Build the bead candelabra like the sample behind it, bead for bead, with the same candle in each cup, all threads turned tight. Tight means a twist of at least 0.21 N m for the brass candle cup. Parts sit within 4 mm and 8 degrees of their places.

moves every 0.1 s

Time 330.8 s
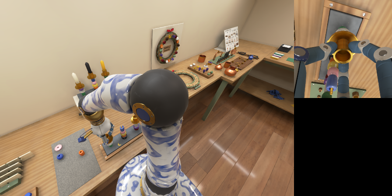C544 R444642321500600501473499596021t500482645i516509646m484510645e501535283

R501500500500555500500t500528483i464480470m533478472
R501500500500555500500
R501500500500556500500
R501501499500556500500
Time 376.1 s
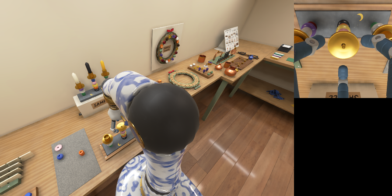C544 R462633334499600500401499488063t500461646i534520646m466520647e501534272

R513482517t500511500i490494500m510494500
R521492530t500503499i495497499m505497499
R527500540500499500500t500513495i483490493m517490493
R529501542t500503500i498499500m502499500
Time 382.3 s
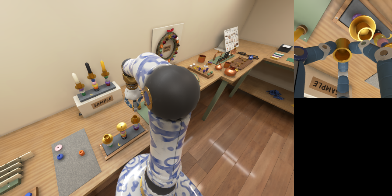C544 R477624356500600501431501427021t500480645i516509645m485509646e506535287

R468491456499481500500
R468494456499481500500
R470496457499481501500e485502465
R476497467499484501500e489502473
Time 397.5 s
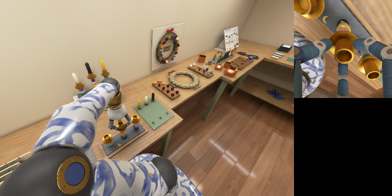C544 R461632334501600500551500586040t500472647i524514646m476514647e467547255

R500499500500444500500
R500500500500445500500
R500500500500445500500e535485514
R500500500500444500500
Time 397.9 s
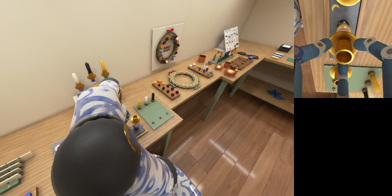C544 R461632334500600500470500595040t500472647i524514646m476514647e483539261

R500499500501445500500
R500499500500444500500e523493512
R500500500500445500500
R500500500500444500500
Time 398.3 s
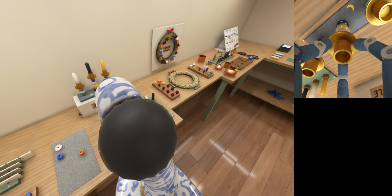C544 R461632334499600500414499551040t500472647i524514646m476514647e494535267

R500500500500445499500
R500500500501445499500
R500500500500444500500e504499503
R500499500500444500500
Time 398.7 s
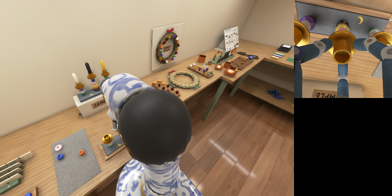C544 R461632334499600500408499460040t500472647i524514646m476514647e498535270

R500499501500445500500
R500500500500444500500
R500500500501444500500
R500500500501444500500
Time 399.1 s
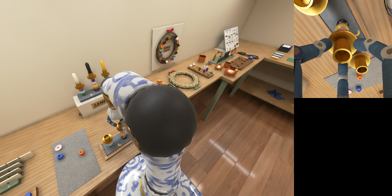C544 R461632334499600499467499405040t500472647i524514646m476514647e500534272

R500500500500448499500
R500500500500468499500
R500499500500488500500
hold
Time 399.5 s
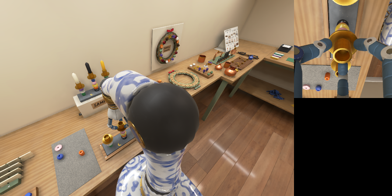C544 R461632334500600499517499402040t500472647i524514646m476514647e501534273

R500500500
hold
hold
Rt500504500i498499500m503499500
Rt500506500i496498500m505498500
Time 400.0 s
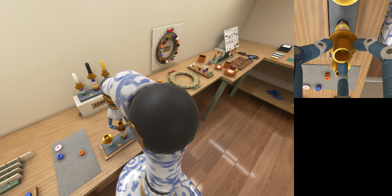C544 R461632334500600499517499401037t500474647i523513646m477513647e501534273

Rt500506500m504497500
Rt500506500i496498500m504497500
Rt500506500i496498500m504497500
Rt500501499i496498500m505498500
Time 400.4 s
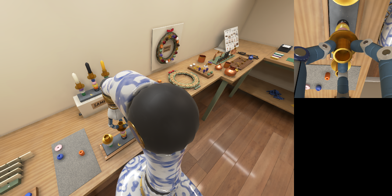C544 R461632334500600499517499401027t500479648i519511646m481511647e501534273

Ri496498500m505498500
Rt500508497i494496497m507496497
Rt500521491i480488488m520488487
Rt500531483i468482476m532482475
R500499500500504500500t500533479i465480471m535480470
R500499499500523500500t500532480
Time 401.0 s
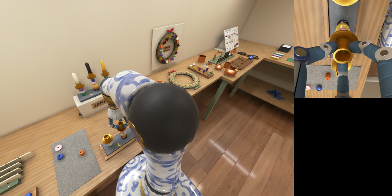C544 R461632334500600499516499401021t500481647i516510646m484509646e501534273

R500499499500544500500i466480472m534479471e495501495
R501499499500554500500
R500499499500556500500
R500499499500556501500
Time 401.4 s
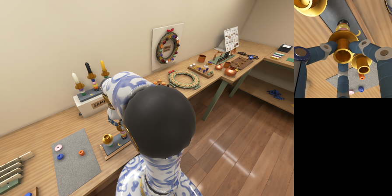C544 R461632334500600500446500416021t500481646i516510646m485509646e500534271

R500499499500557501500
R500499499500557500500e493501495
R500499499499557500500
R500499498499557501500
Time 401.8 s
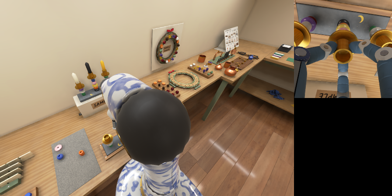C544 R461632334500600500401500485021t500481646i516510645m484509646e498535270

R500499498500556501500e489502491
R500499498500557500500
R500499499500556500500e484504490
R500499499500556501500
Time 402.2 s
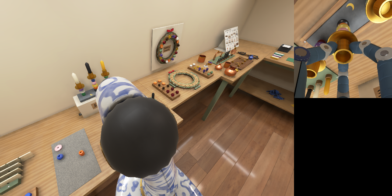C544 R461632334500600501422500563021t500482646i516510646m484510646e493536266

R499499499500556501500e474508485
R499499499499557500500
R499499499500556500500e465513484
R500500499500557500500
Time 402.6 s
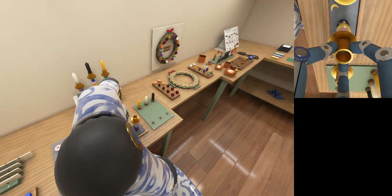C544 R461632334500600500495500600021t500482646i516510646m484510646e480540260

R500500499500556500500e460520485
R500499499500556500500t500529482i467478472m534477470
R500500499500556500500
R500500499500556500500e462527492
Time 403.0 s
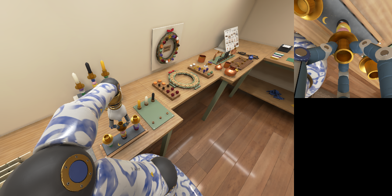C544 R461632334501600500571500570021t500482646i517510646m485510646e464549255

R500500499500556500500
R500500499500556500500
R500500499500556500500e467531499
R500500499500556500500i465480471m533477471
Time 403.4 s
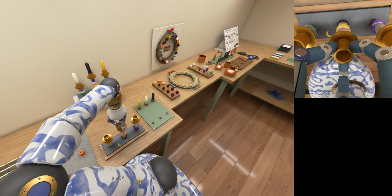C544 R461632334500600500600500494021t500482646i517509646m485510646e449561253

R501500499500556500500
R501500499500556500500e474532506
R501500499500553500500t500524487i472484480m526482480
R501500499499533500500t500509496i490494495m510493495
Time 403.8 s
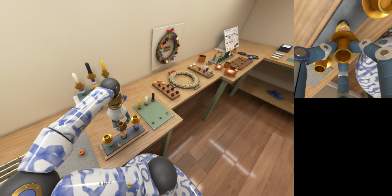C544 R461632334500600500570500429021t500481646i517509646m485509646e438575255

R501500498499512500500t500499500i500500501m500501500
Ri501501500m499501500
Rt500500499i501502500m499501500
Rt500500499i501502499m498501499
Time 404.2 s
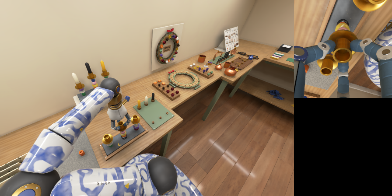C544 R461632334500600500555500416026t500478647i519510646m483510646e437576256

Rt500496500i504503500m494503500
Rt500494499i506504500m493504500
R500500500t500494500i504503501m494503501
Rt500497500
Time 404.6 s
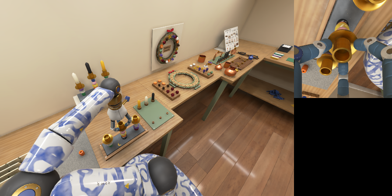C544 R461633334500600499555500417038t500472646i524514646m477514646e437576256

R500500501500496500500
R500500500500477500500e507490497
R500499500500456500500t500501500
R501499500500445500500
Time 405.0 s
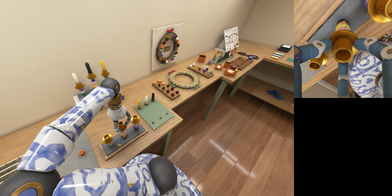C544 R461633334500600499586500448040t500472646i524514647m476514646e441571255

R501499500500444500500e525471494
R500500500501444500500
R500500500501444500500
R500499500500445500500e532471501
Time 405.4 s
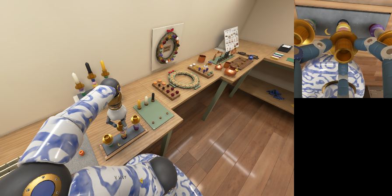C544 R461633334500600500596500530040t500472646i524514647m476514647e453558253

R500499500500445500500
R500499501500445500500e534475505
R501499500500445500500
R500500500500444500500
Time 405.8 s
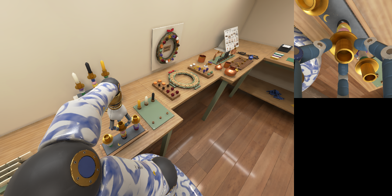C544 R461632334500600500552500586040t500472646i524514647m476514647e468546256

R500500500501444500500e537480512
R500500500501444500500
R499499500500444500500e534485515
R500499501500445499500
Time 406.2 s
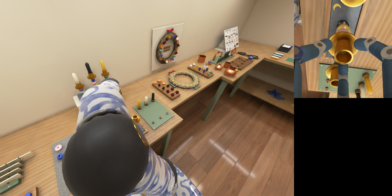C544 R461632334500600500461499592040t500472646i524514647m476514647e484538262

R500500500500445499500
R500500500500444500500e523494512
R500500500500444500500
R500500500500445500500
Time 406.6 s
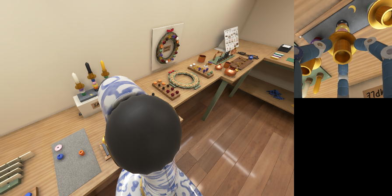C544 R461632334499600500405499532040t500472646i524514647m476514647e495535268

R500500500500445500500
R500499500500444500500
R500499500501444499500
R500500500501444499500e502500502
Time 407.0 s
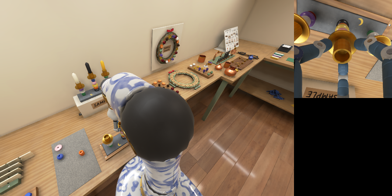C544 R461632334500600500413500451040t500472646i524514647m476514647e499535271

R500500500500445500500
R500500500500444500500
R501500500500444500500
R500499500500445500500
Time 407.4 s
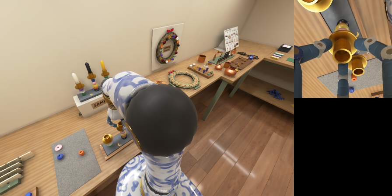C544 R461632334499600499478499402040t500472646i524514647m476514647e501534272

R500499500500448500500
R500500500500467500500
hold
hold
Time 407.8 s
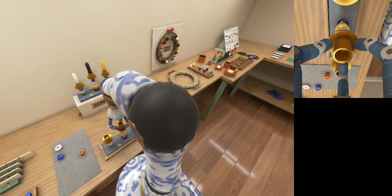C544 R461632334500600499517499401040t500472646i524514647m476514647e501534273

hold
R500499500
Rt500502500i497498500m502498500
R500499500t500504500i495497500m504497500
Rt500504500
Rt500504500i495497500m504498500
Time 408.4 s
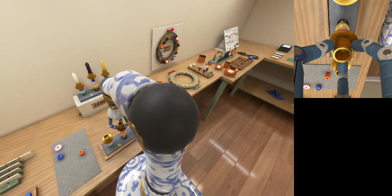C544 R461632334500600499517499401031t500476646i520512647m480512647e501534273

Rt500504500i495497500m504498500
Rt500504500i495497500m504498500
Rt500499500i499499499m504498500
Rt500499500i500500499m504497500
Rt500512495i484491492m514492493
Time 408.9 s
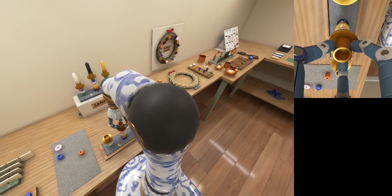C544 R461632334500600499517499401026t500477647i518511647m483510647e501534273

Rt500522490i473484483m524486484
R501500500500503500500i474485484
R500499500500523500500t500522488i472483481m526485481
R500499500500544500500e496500496
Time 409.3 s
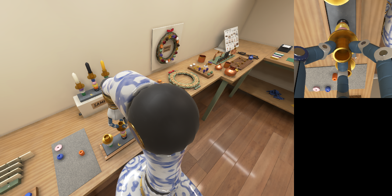C544 R461632334499600499493499400022t500480646i516509646m485509646e501534272

R501500500500554500500t500523487i471483479m527485480
R501500500500556500500t500526485i467482475m530483476
R501499500500557500500t500528483i465480472m533481472
R501499499500556500500t500529482i464479469m535480470e494501495
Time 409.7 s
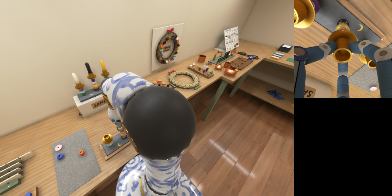C544 R461632334499600500422500438021t500480646i515510646m484509646e500535271

R501499499500555500500i464478470
R501499499499556500500
R501499499499556500500e491502494
R501500499500557500500
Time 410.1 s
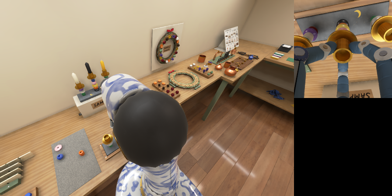C544 R461632334500600500401500516021t500481645i515510646m484509646e497535269

R500499498500557500500
R501499498500556501500e485503489
R500500498500555500500e479505487
R500499498499556500500
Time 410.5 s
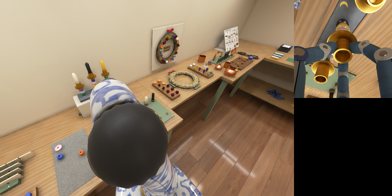C544 R461632334500600501445499584021t500481645i515510646m484509646e490536265

R500499498499557500500t500528483m535480471e470510484
R500500498500557500500
R500500498500556500500e462517483
R500500498500556500500
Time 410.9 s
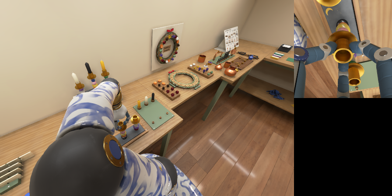C544 R461632334500600501527499596021t500481645i516510646m485510646e477542258

R500500498500556500500e460523487
R500500498499556501500
R499500498499557501500e461527493
R500500498500556500500i463479469
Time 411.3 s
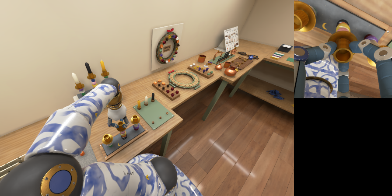C544 R461632334500600500590500544021t500481645i516510646m485510646e460552254

R500500498500555500500
R500500499500556500500e467531500
R500500499499556500500
R500500499500556500500
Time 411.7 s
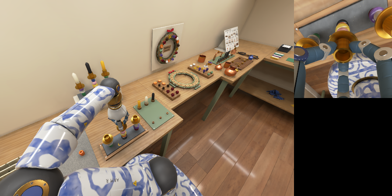C544 R461632334500600500593499464021t500481645i516510646m485509646e446564254

R500500499500556500500e473533505
R500500499500552500500t500522488i470484478m527484480
R500501499500532500500t500508497i488494495m510494495
Rt500499500i500500501m500500501
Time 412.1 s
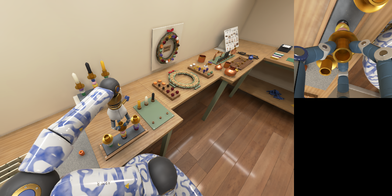C544 R461632334501600500556500417023t500479646i517509647m485509646e437576256

R500500499500502500500t500499500i501501500m499501500
Rt500499500i501501500m499501500
Rt500499499i501501499m498501499
Rt500495499i505504499m494504499
Rt500493500i507504499m493504500
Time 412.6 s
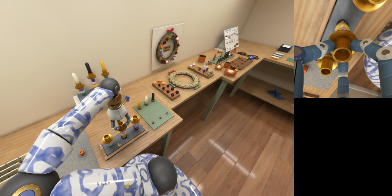C544 R461632334500600500555500417028t500477646i519511647m483511646e437576256

R501500500i505503500
Rt500499501
R500500500500496500500
R500500500500477500500e508488498
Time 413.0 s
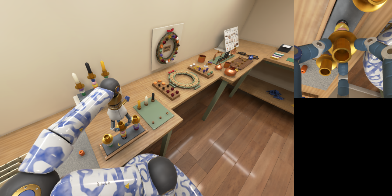C544 R461633334500600500557500418040t500472646i524514646m477514646e438576256

R500499500499456500500
R500499500500446500500e523471494
R500500500500444500500
R500500500500444500500e528471497
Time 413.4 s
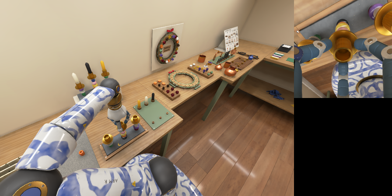C544 R461633334501600500597499477040t500472646i524514646m476514646e447564254

R500499500500444500500
R500499500500444500500
R500499500500444500500e533473503
R500499501500444500500
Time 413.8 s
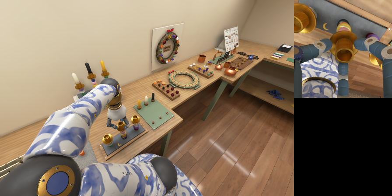C544 R461632334501600500581500558040t500472646i524514646m476514646e461551254

R500500500500445500500
R500500500500445500500e537478510
R501500500500444500500
R500499500500445500500e536483513
